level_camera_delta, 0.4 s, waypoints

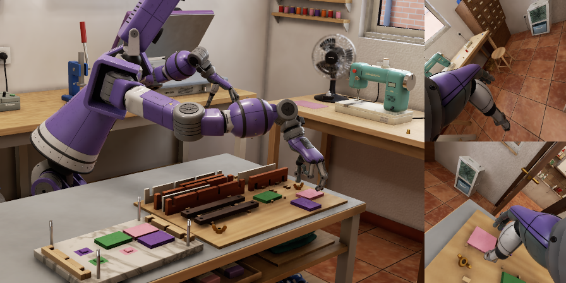R 317 597 1728, -1 100 0, 69 1 -72, 64, tips 15 7 125, 23 86 126, 6 86 125, -10 40 66. L 63 533 2453, 0 100 0, -100 0 -5, 96, tips 15 12 123, 21 -106 124, 4 -106 125, -13 -107 122. Base. Camera 654, 1 27 96, 100 -4 0

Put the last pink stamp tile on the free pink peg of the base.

R509503508500499499501t500500500i500501500m500500500r500500499 L500500500500500500500 B499500500
